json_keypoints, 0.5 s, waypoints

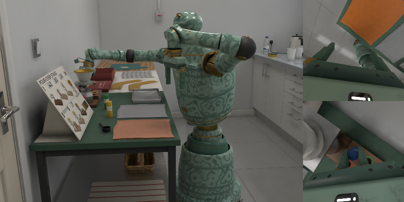R 660 -398 100, 40 18 -90, 41 -91 0, 27. L 418 332 214, 0 0 -100, 0 -100 0, 110. Base. Camera 1085 1500 492, -41 -87 -25, -90 43 -2
{"right": {"points": [612.4, -419.9, 207.4, 650.6, -376.7, 99.6, 669.7, -419.4, 99.4]}, "left": {"points": [418.5, 332.3, 334.3, 418.4, 267.3, 214.3, 418.3, 397.3, 214.2]}, "base": [0.0, 0.0, 0.000]}

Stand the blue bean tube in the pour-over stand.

{"right": {"points": [612.7, -419.5, 194.6, 653.4, -382.8, 86.5, 667.2, -414.5, 86.5]}, "left": {"points": [418.3, 332.3, 333.9, 418.3, 267.2, 213.9, 418.2, 397.2, 213.9]}, "base": [0.0, 0.0, -0.001]}
